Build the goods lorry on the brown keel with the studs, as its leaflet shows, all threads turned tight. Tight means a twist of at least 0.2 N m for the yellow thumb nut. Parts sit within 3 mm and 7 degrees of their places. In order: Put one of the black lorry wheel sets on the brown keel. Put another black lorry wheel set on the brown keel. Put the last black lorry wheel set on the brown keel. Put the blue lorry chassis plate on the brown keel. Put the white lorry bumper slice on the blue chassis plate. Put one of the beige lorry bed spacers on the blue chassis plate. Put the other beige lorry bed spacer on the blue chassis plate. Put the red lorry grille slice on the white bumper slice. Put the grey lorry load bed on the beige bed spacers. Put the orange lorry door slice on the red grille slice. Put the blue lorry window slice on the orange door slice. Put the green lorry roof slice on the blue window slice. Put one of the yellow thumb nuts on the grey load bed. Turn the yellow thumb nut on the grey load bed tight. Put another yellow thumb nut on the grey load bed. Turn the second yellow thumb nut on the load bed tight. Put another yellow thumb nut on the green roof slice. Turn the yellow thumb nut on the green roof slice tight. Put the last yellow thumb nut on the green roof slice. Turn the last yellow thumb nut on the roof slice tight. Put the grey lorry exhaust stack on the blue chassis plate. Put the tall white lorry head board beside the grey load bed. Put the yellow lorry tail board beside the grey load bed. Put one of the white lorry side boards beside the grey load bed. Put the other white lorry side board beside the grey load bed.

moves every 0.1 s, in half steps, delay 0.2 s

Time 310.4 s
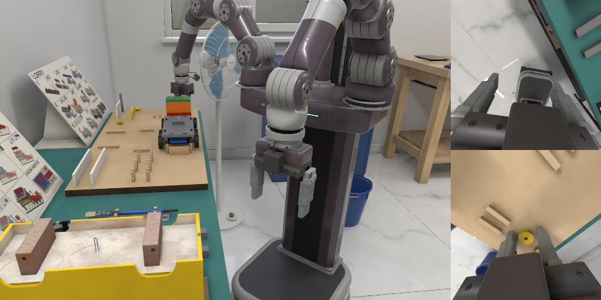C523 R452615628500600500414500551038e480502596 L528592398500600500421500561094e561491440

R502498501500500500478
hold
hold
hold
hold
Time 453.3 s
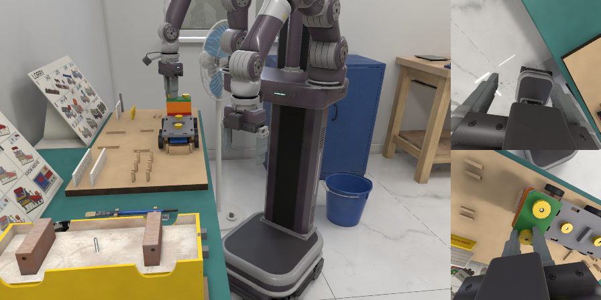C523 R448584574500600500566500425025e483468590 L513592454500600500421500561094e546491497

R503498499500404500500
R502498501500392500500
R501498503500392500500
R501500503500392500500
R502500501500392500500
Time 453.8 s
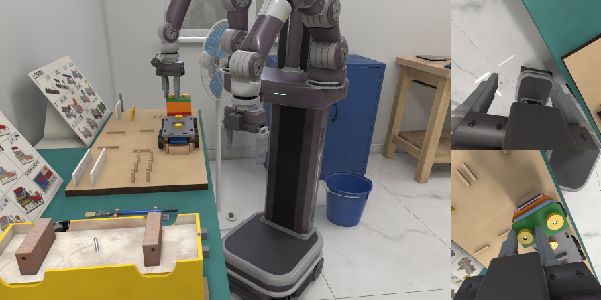C523 R449584573500600500599500486033e483468590 L513592454500600500421500561094e546491497

R502498501500392500500
R502498501500392500500
R502498501500390500500
R502498501500390500500
R502498501500392500500
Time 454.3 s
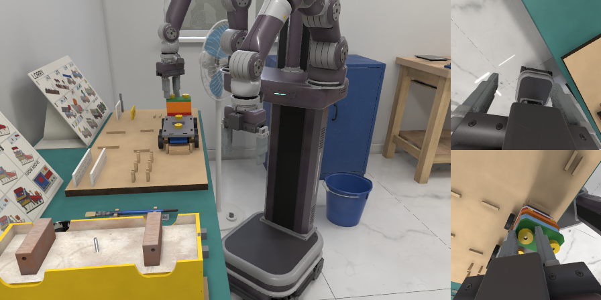C523 R449584573500600500564500577033e483468590 L513592454500600500421500561094e546491497

R502498501500392500500
R501498503500392500500
R501498503500392500500
R502500501500392500500
R502500501502390501500
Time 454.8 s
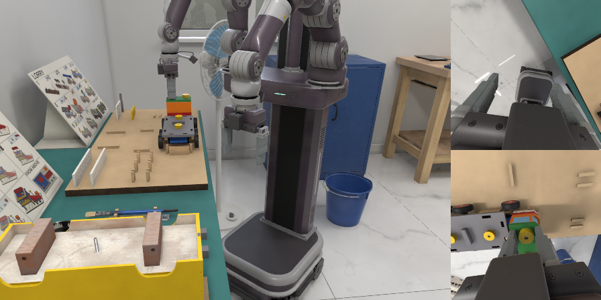C523 R449584574500600500468500595033e483468590 L513592454500600500421500561094e546491497

R502498501502390501500
R502498501500392500500
R502498501500392500500
R501498503500392500500
R502498501500392500500
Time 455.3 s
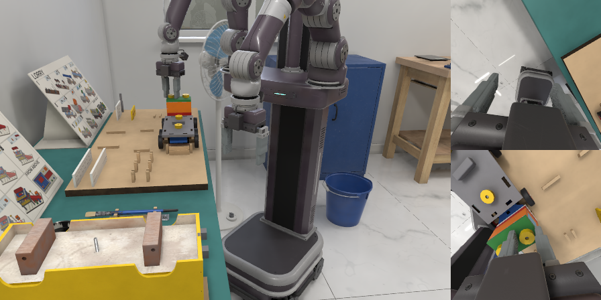C523 R449584573500600500403500523033e483468590 L513592454500600500421500561094e546491497

R502498501499392502500
R502498501499392502500
R501498503500392500500
R502500501500390500500
R502500501500390500500
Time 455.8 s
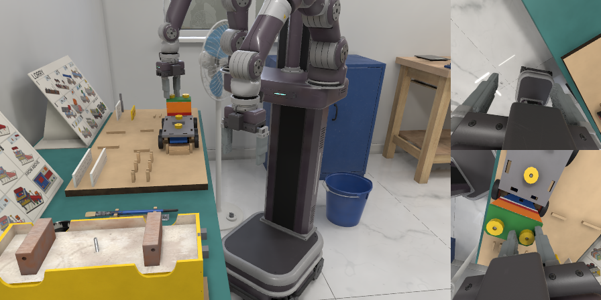C523 R449584573500600500429500429033e483468590 L513592454500600500421500561094e546491497

R502498501502392501500
R502498501499426502483
R502498501499508502500
R501498503500578500500
R501498503500604500500
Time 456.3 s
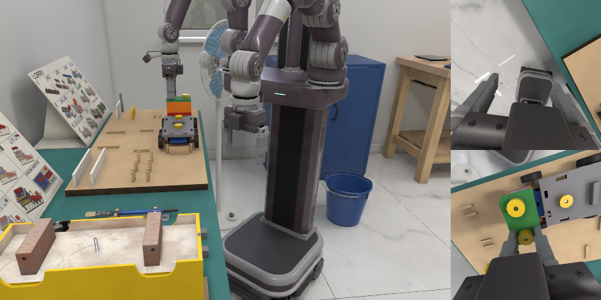C523 R449584573500600500503500400025e483468590 L513592454500600500421500561094e546491497

R501498503500608500500
R501498503500608500500
R501498503500608500500
R503498504500608500500
R503498504498606499500
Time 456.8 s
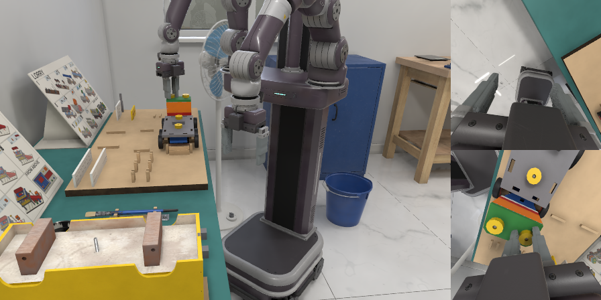C523 R448584573500600500420500440024e483468590 L513592454500600500421500561094e546491497

R503498504498606499500
R503498504500608500500
R505498504500608500500
R505498504501608498500
R505498504501606498500
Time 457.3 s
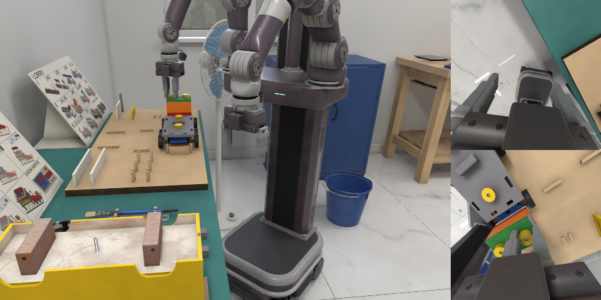C523 R448584573499600500406499535024e483468590 L513592454500600500421500561094e546491497

R505498503499606497500
R505498503498608499500
R505500503498608499500
R504500502498608499500
R504500500498608499500
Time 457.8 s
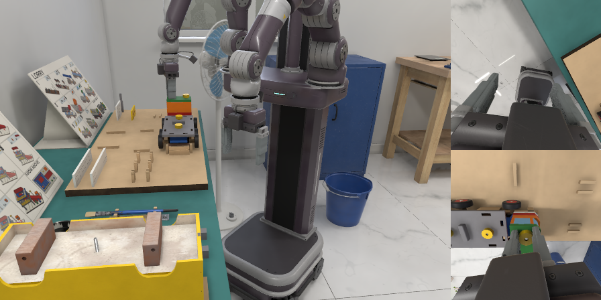C523 R448584574499600500479500598024e483468590 L513592454500600500421500561094e546491497

R504500500498608499500
R504500500500610500500
R504498500500610500500
R502498501498610499500
R501498503498608499500
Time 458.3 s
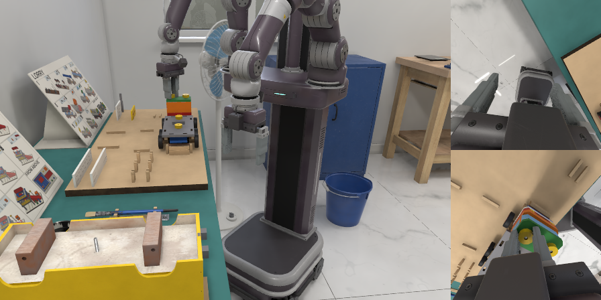C523 R448584573500600501570500571025e483468590 L513592454500600500421500561094e546491497

R503498504500592500500
R504498502500552500500
hold
hold
R504498502500532500500
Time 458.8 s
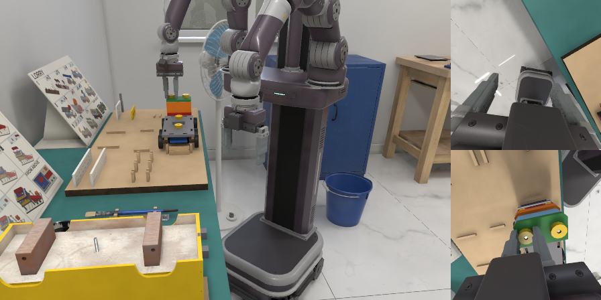C523 R448584573500600500600500507025e483468590 L513592454500600500421500561094e546491497

R504498502500556500500
R504498502500540500500
R504498502500514500500
hold
hold
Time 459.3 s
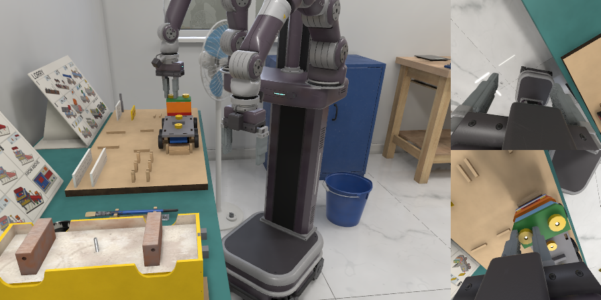C523 R448584573500600500598500481024e483468590 L513592454500600500421500561094e546491497

R504498502500528500500
R504498502500552500500
R504498502500540500500
hold
R505498503500506500500
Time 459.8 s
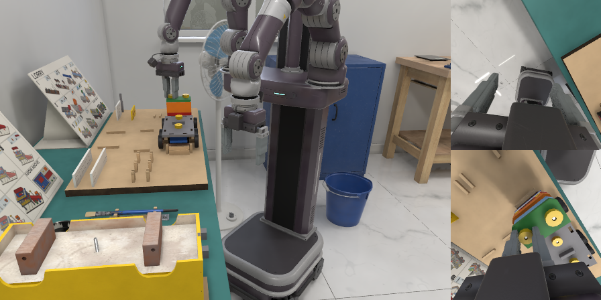C523 R448584573500600500591500459024e483468590 L513592454500600500421500561094e546491497

R504498502500504500490
hold
R504498502500508500500
R504498502500530500500
R504498502500552500500
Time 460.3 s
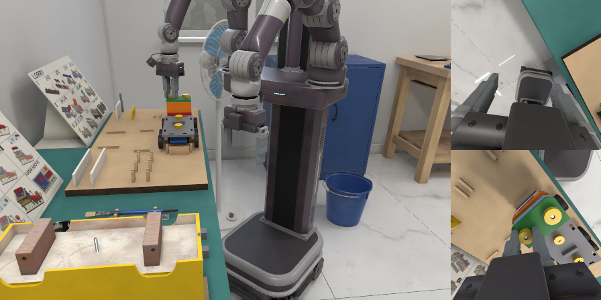C523 R448584573500600500590500456024e483468590 L513592454500600500421500561094e546491497

R504498502500542500500
hold
R504498500500506500500
hold
hold
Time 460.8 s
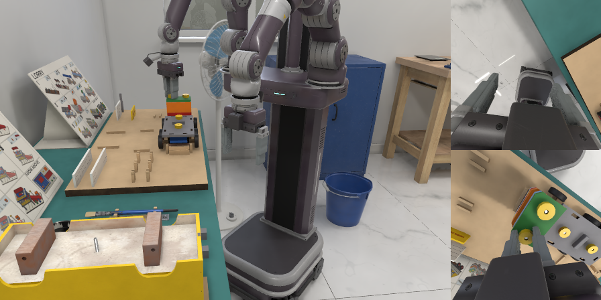C523 R448584574500600500576500435025e483468590 L513592454500600500421500561094e546491497

R504498500500502500510
hold
R502498501
hold
hold
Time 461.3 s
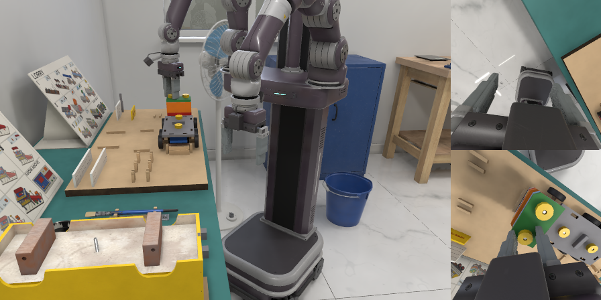C523 R449584573500600500575501434035e483468590 L513592454500600500421500561094e546491497

R499482502
R495464506500498500500
R474456523500488500500
R447460543500480500491
R426480558500474500500
R416504567500468500500
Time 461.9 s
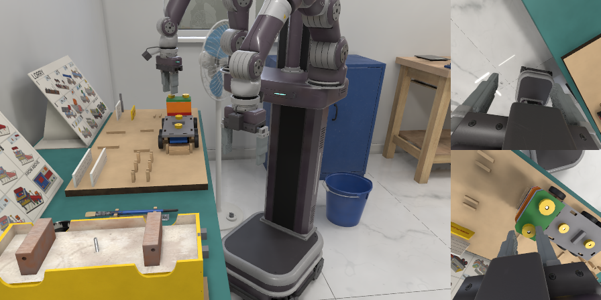C523 R446578576500600500577500437035e486466593 L513592454500600500421500561094e546491497

R412516569502466501500
R412520571502468501500
R413520572501468503500
R414520570501466503500
R414520570503466504500
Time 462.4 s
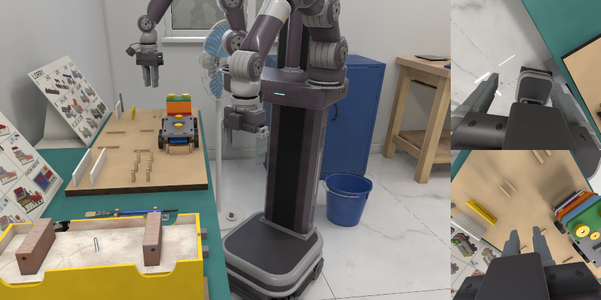C523 R424578592501600499592499460026e472471599 L513592454500600500421500561094e546491497

R414520570504468502500
R412520569502468501500
R412522569501466503500
R418524567501468503500
R425526562501472503500
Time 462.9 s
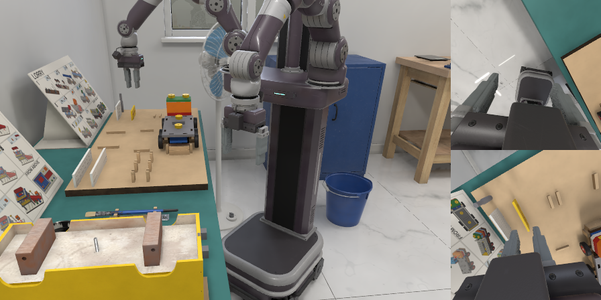C523 R401584611501600500599499490026e454483607 L513592454500600500421500561094e546491497

R446526545501480503500
R469522528501486503500
R488512512
hold
hold
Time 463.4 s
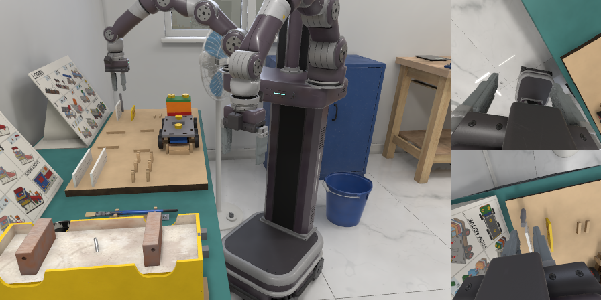C523 R383591625501600499599499513026e442499615 L512592454500600500421500561094e546491497

hold
hold
R502508501
R502516501
R502524501
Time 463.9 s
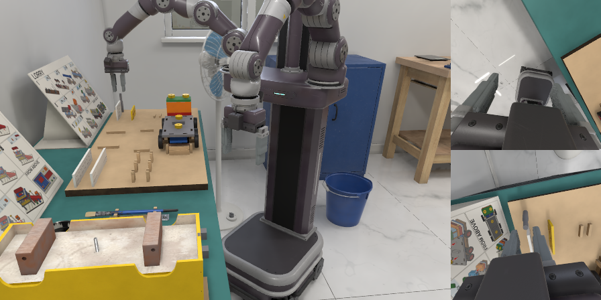C523 R383591625500600500599500513026e442499614 L513592454500600500421500561094e546491497

R502530501
R504526502
R502516501
R503506499
hold
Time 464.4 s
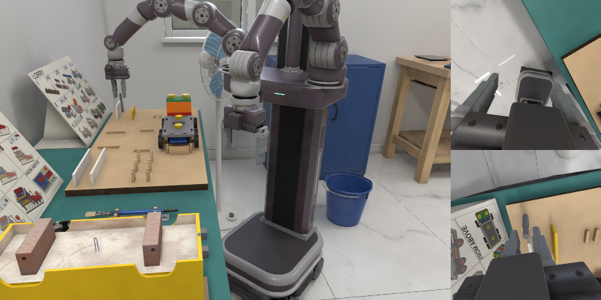C523 R383599625500600500599500513026e440503615 L513592454500600500421500561094e546491497

hold
hold
R502498501500500500474
hold
hold
hold
